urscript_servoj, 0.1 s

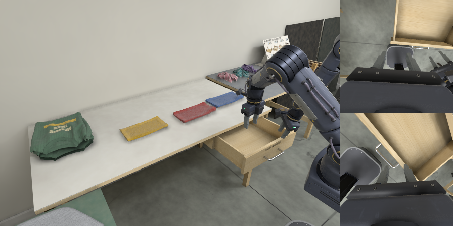R joints -46 57 -33 120 30 4 -59, 418 -85 872, 25 -2 -97, 78 -58 22, 42. L joints 9 38 26 100 -40 56 38, 472 142 993, 0 -6 -100, 0 -100 6, 56. Torso joints 592. Base. Camera -75 962 1589, 73 -46 -50, -54 -84 -3
servoj([-0.8007, 1.0026, -0.5792, 2.0890, 0.5155, 0.0697, -1.0242]) # right
rq_move(158) # right
servoj([0.1630, 0.6669, 0.4554, 1.7405, -0.6939, 0.9827, 0.6670]) # left
rq_move(126) # left
set_torso([0.592])
set_base([0.000, 0.000, 0.0000])

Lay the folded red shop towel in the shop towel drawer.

servoj([-0.8032, 0.9934, -0.6348, 2.0280, 0.5517, 0.1957, -0.9639]) # right
rq_move(151) # right
servoj([0.1681, 0.6991, 0.4537, 1.7062, -0.6904, 0.9746, 0.6500]) # left
